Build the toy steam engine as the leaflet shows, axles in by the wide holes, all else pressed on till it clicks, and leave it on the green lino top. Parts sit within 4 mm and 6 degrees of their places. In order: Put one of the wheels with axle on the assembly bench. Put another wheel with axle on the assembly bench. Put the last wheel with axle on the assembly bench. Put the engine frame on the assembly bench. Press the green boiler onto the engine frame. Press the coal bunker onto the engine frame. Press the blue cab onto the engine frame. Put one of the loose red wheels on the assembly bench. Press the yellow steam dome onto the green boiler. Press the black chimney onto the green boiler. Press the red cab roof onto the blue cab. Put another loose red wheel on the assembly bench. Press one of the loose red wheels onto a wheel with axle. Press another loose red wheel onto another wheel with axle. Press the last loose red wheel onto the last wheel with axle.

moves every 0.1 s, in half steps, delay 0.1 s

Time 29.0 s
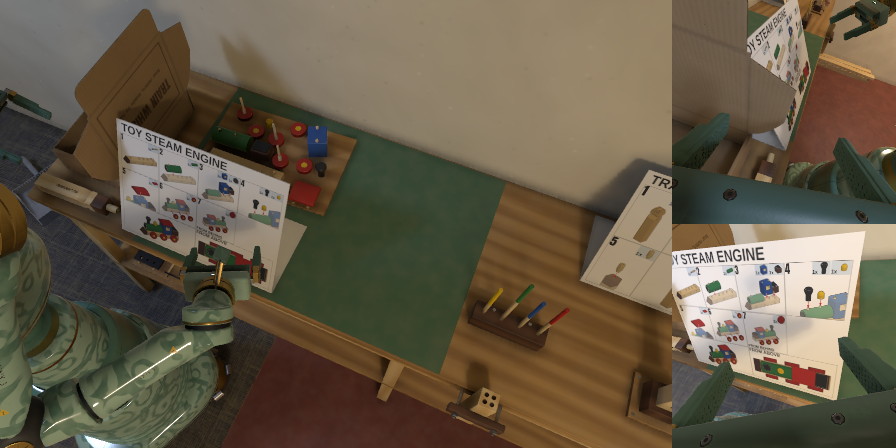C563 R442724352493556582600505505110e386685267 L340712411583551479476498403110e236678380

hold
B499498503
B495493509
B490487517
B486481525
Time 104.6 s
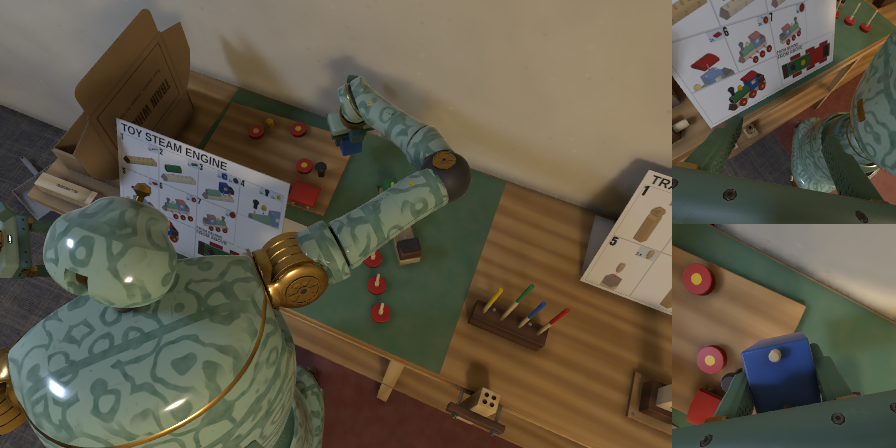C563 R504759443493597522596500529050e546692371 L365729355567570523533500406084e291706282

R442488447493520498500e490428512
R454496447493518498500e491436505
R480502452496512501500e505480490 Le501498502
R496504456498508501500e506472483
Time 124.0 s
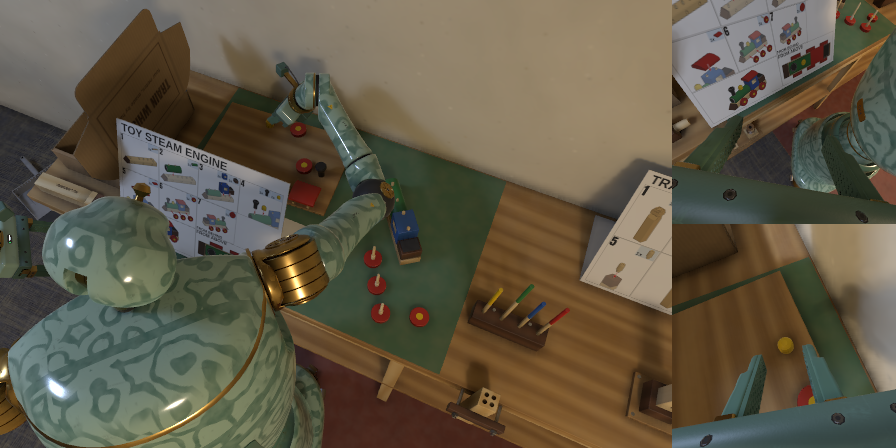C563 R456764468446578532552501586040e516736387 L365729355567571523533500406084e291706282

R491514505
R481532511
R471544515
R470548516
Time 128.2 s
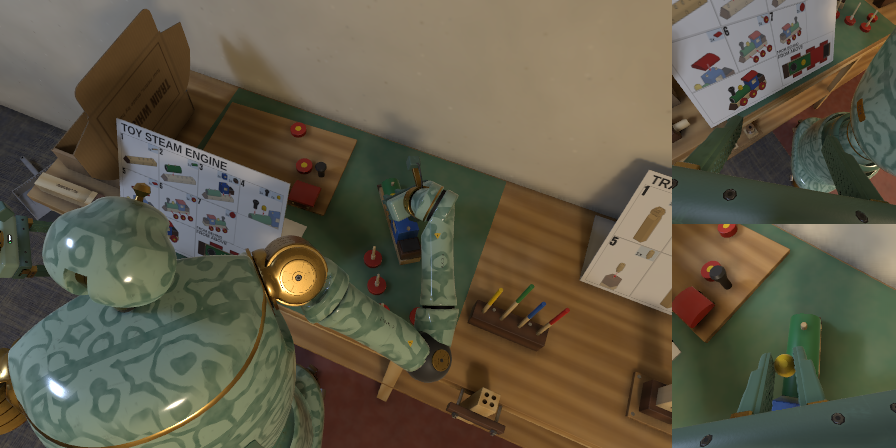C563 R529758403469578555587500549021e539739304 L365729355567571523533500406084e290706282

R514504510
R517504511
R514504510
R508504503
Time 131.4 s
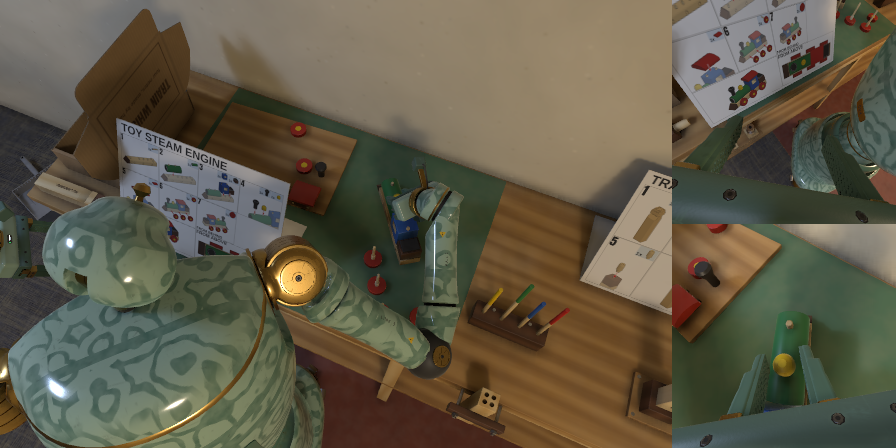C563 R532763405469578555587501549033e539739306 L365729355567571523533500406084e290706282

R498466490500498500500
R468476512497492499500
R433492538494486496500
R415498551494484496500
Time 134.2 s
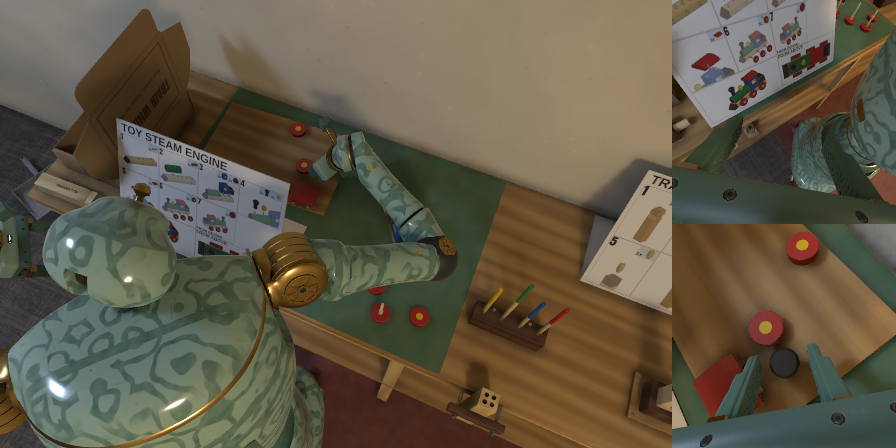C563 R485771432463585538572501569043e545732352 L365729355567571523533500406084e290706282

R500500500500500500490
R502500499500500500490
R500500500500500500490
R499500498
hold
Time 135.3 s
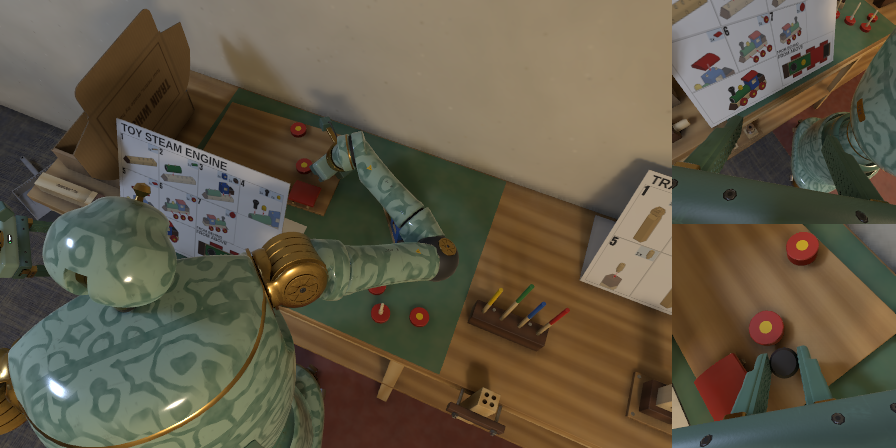C563 R486770432463585538572501569028e546731351 L365729355567571523533500406084e290706282

R576474474
R592474467
R596470466
R595466464
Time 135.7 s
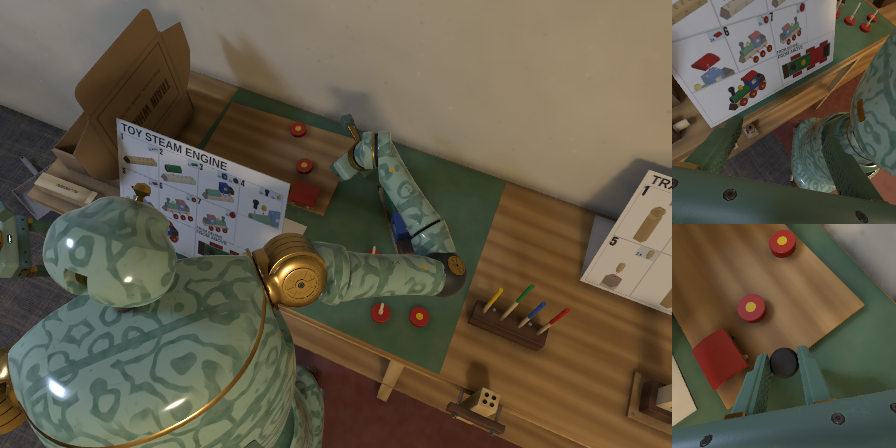C563 R500763427463585538572501569028e549730341 L365729355567570523533500406084e290706282

R594464465
R590468466e504490460
R582474469e503492467
R564484476
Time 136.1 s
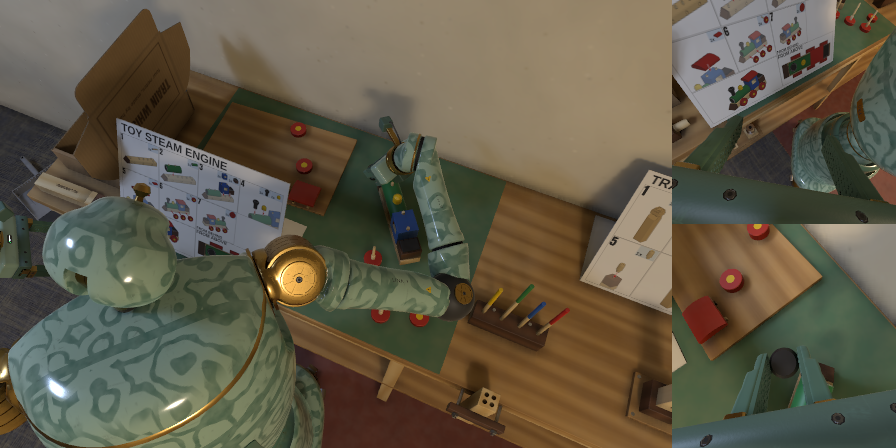C563 R520755419463585538572501569028e550728329 L365729355567570523533500406084e290706282

R541492484
R521496492
hold
hold
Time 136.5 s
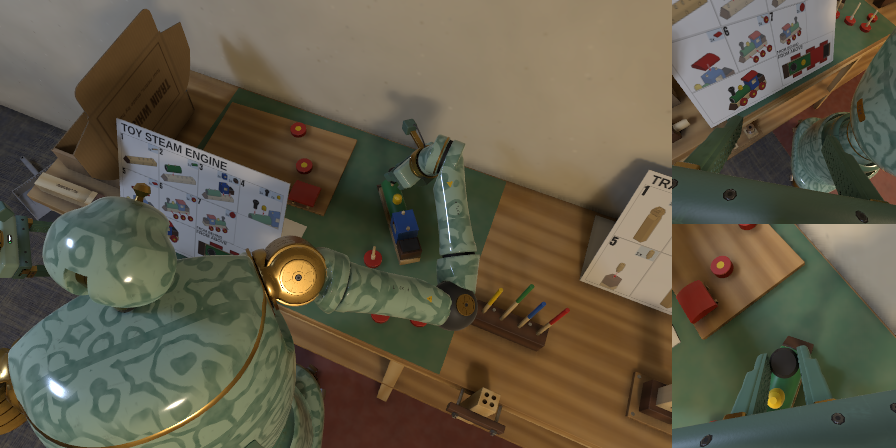C563 R530753416463585538572501569028e550727325 L365729355567570523533500406084e290706282

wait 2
R500502500
R498506501
R498506501
R497506499
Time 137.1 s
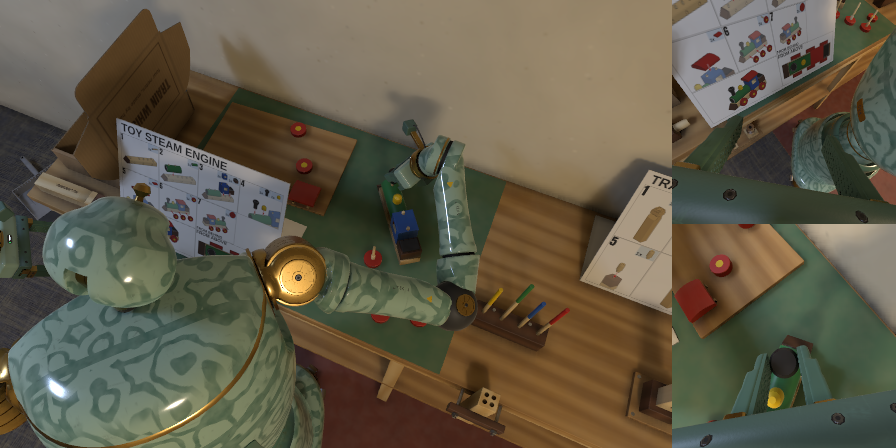C563 R530753416463585538572501569028e550727325 L365729355567571523533500406084e290706282

R499506498
R500506500
R500508500
R500510500
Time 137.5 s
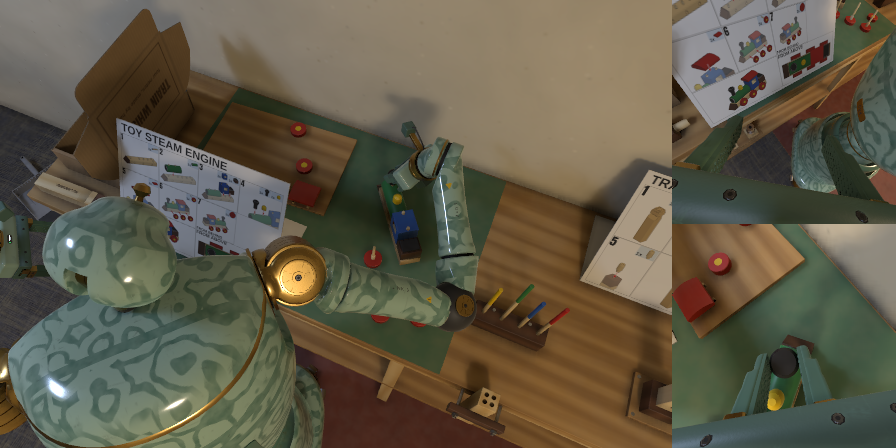C563 R529755416463585538572501569028e550728325 L365729355567571523533500406084e290706282

hold
R502502499
hold
hold
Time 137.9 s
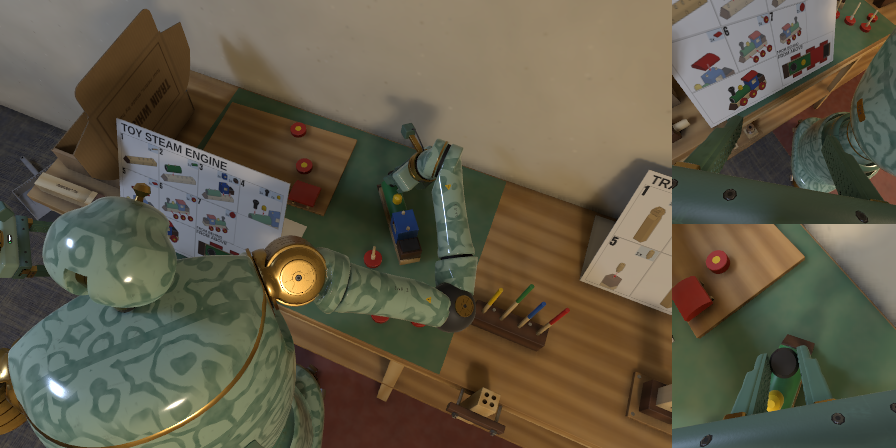C563 R529756416463585538572501569028e550728325 L365729355567571523533500406084e290706282

R500506500
R500514500
R500516500
R502522499
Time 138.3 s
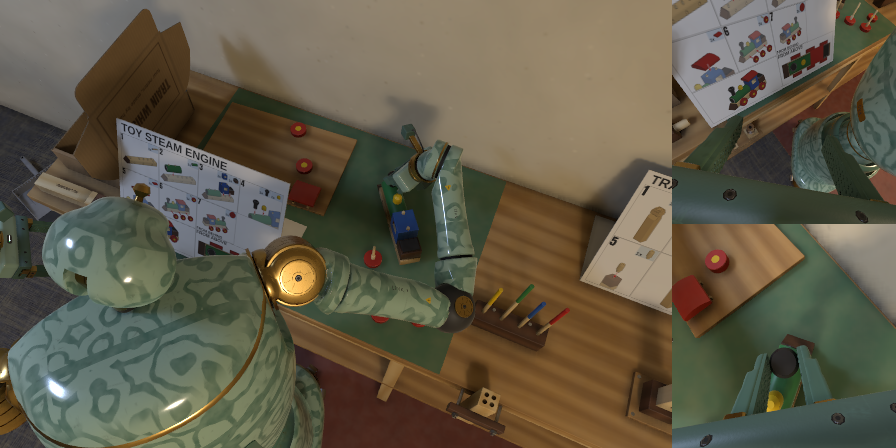C563 R529757416463585538572500569028e550728325 L365729355567570523533500406084e290706282

R502522499
hold
R499508498
R499498498496500500512
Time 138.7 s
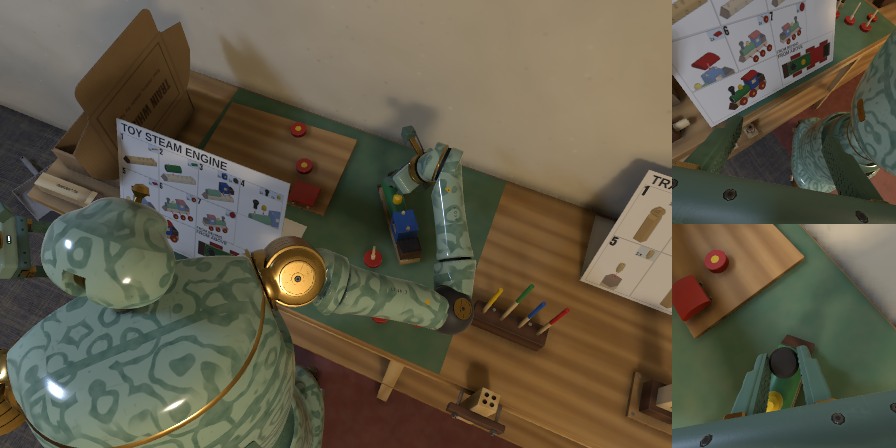C563 R529758416462584539572500569028e549729324 L365729355567570524533500406084e290706282

R499496498
R500494500
hold
hold
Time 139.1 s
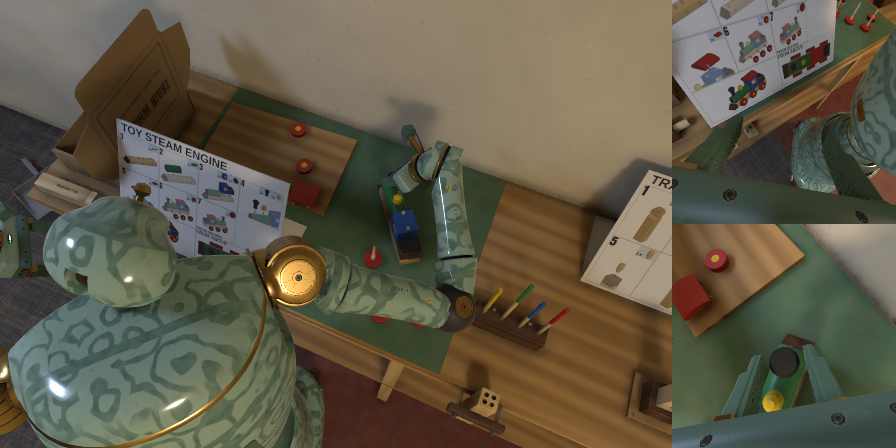C563 R529757416463585538572501569040e550728325 L365729355567571523533500406084e290706282

hold
R503480492500498500500
R500464487500496500500
R460472491500486500500
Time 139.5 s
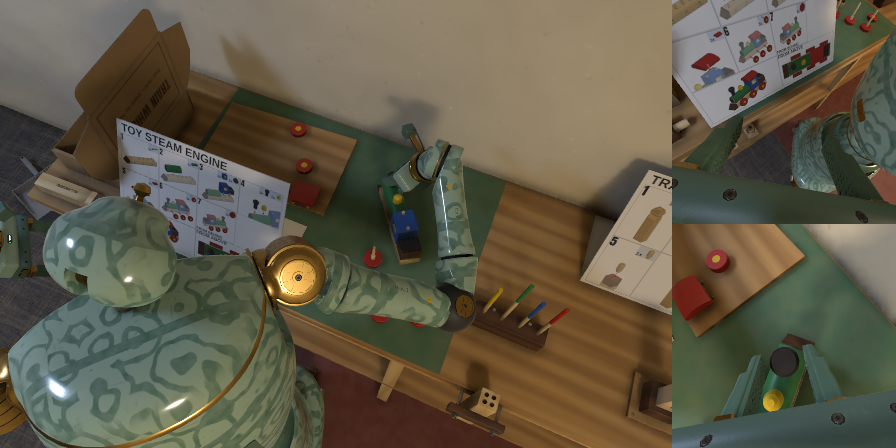C563 R530755415462585537572501570040e550727325 L365729355567571523533500406084e290706282

R419490501500474500500
R399506499500468500500
R393518495500466500535
R393526493502470499500
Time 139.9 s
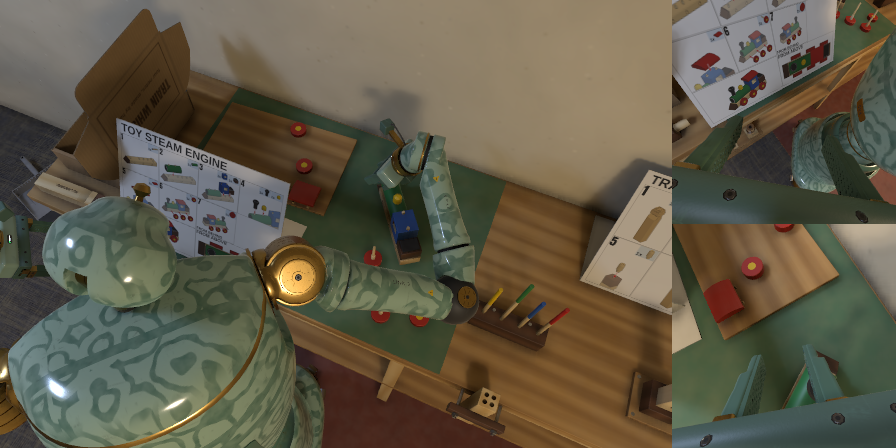C563 R518752415458585532562501579040e551726329 L365729355567571523533500406084e290706282

R395530495501474502500e494510541
R402530494501478502500
R411526495501482502500
R433520498501488502500
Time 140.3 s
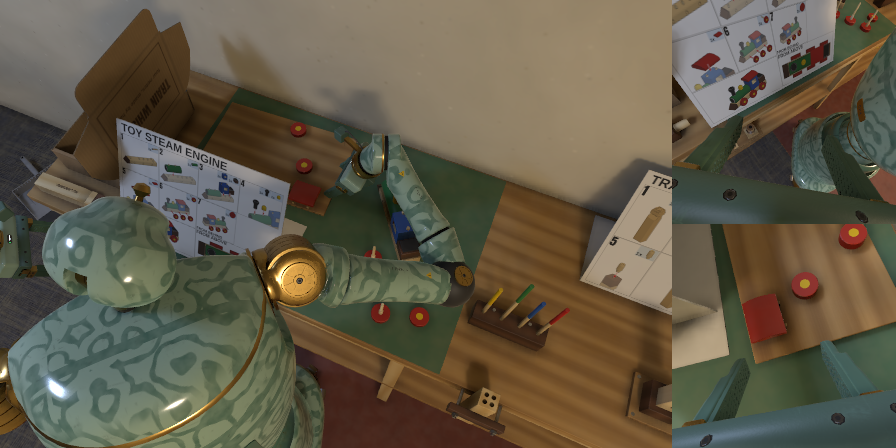C563 R493759413452585521542501591075e551726338 L365729355567571523533500406084e290706282

R455514500500492500500
R476506498
hold
hold
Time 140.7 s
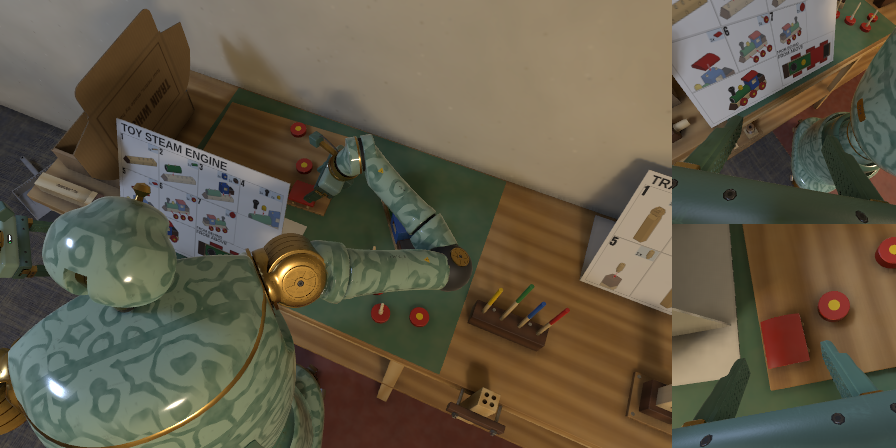C563 R482763413451585518535501594075e550726344 L365729355567571523533500406084e291706282

hold
R491516504
R481534507
R476546509
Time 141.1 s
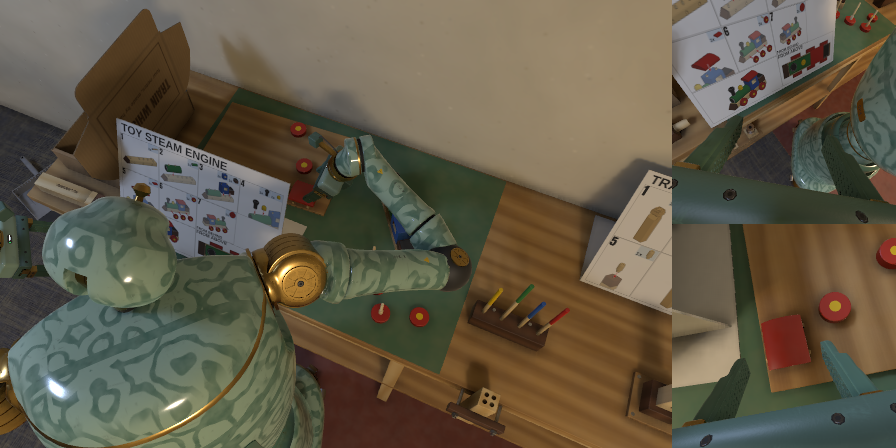C563 R481764413451585518535501594075e550726345 L365729355567571523533500406084e291706282

R474552510503500501500
R478544508
R485530506
R493514503
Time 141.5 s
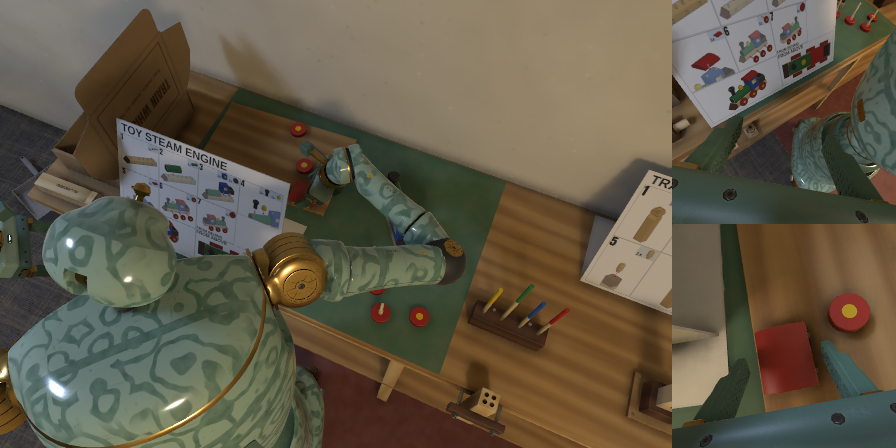C563 R476775415450585518535500594075e548728348 L365729355567571523533500406084e290706282

R497504499
hold
R500498500500500500460
R500498500500498500460
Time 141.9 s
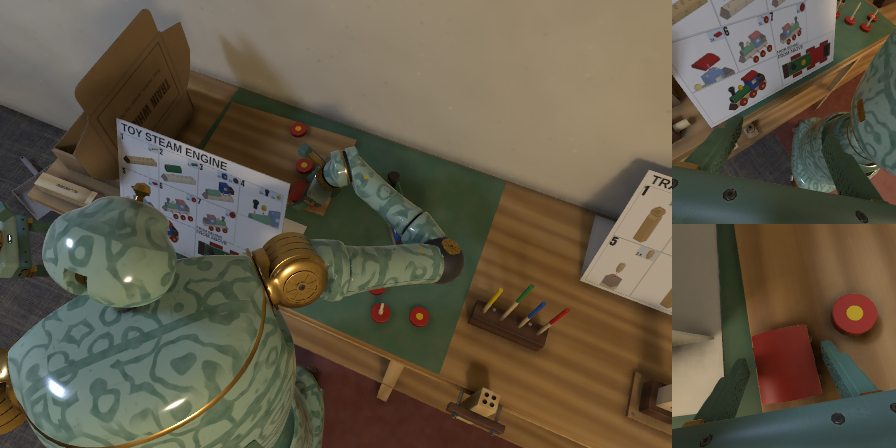C563 R475777415450585519535500594075e548729349 L365729355567571523533500406084e291706282

R502500499500500500460
hold
R499500498500500500500
hold
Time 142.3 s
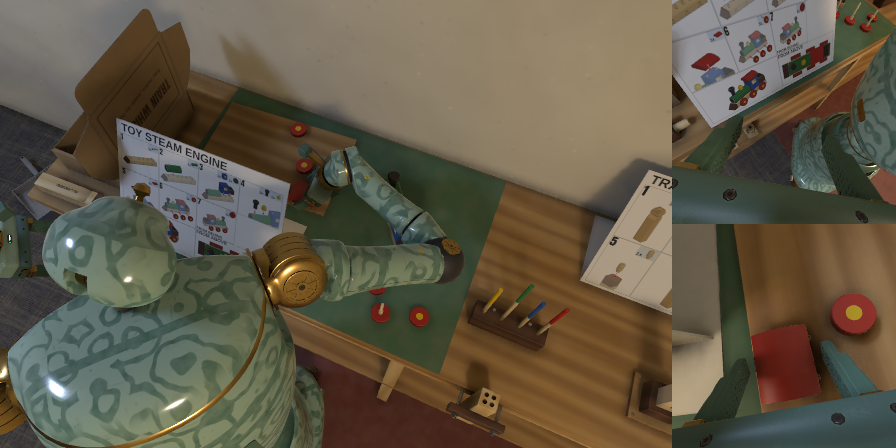C563 R475777415450585519535500594075e548729349 L365729355567571523533500406084e291706282

R500498500500500500460
R500498500500500500490
R500498500500500500490
R500500500500500500490
hold
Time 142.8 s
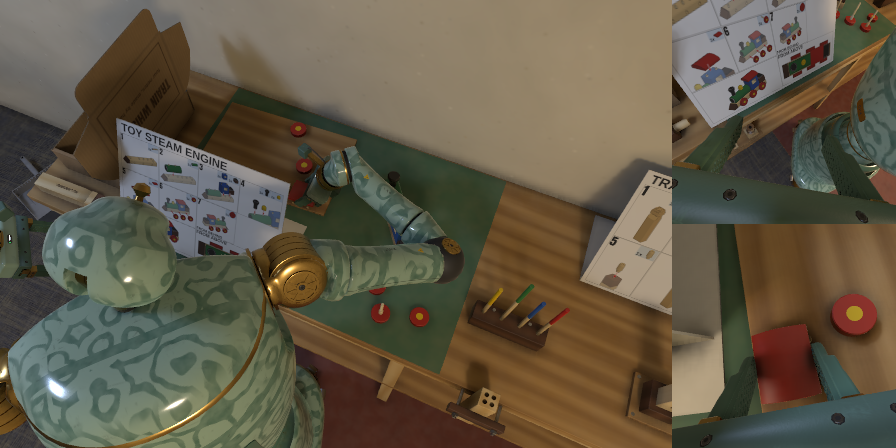C563 R475777415450585518535500594057e548729349 L365729355567571523533500406084e291706282

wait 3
R514490492500506500500
R530482484500514500500
R548474473500522500500
R563468468500528500500
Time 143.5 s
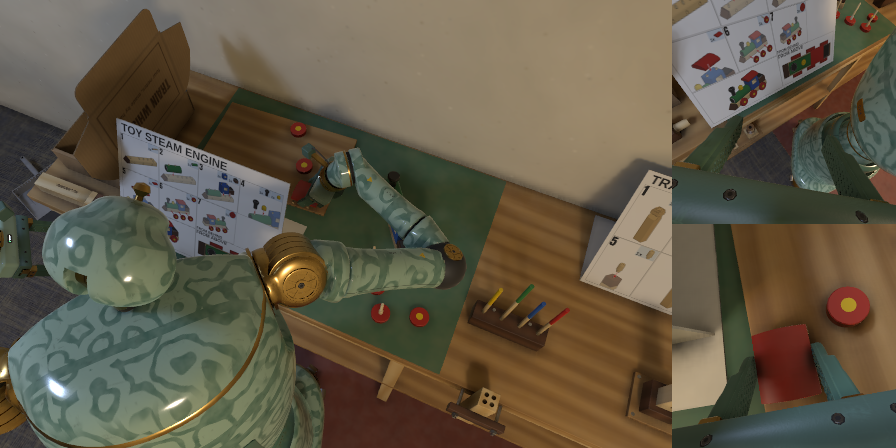C563 R478775414451585521540500592057e548729345 L365729355567570523533500406084e290706282

R572462464500532500500
R576460463500534500500
R578458462498536501500
R580458461497536499500
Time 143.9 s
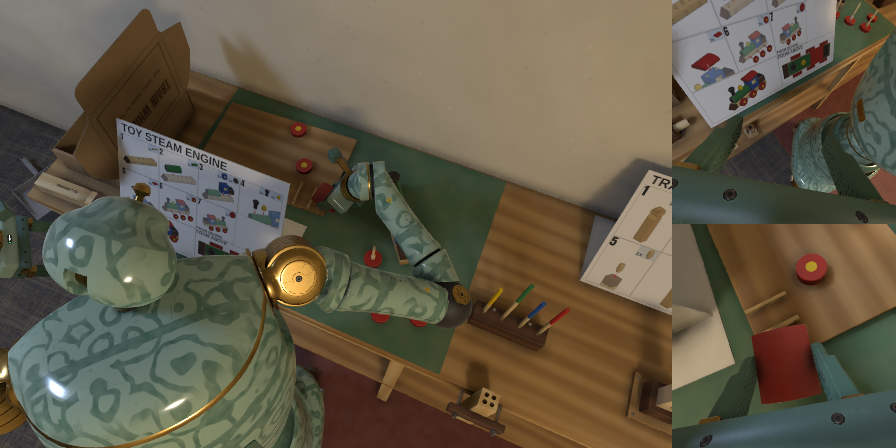C563 R493767406457584532560500580057e549730325 L365729355567570523533500406084e290706282

R580460463499534498500
R580464463500534500500e479500427
R575470461498536501500e475504433
R571476461498536501500
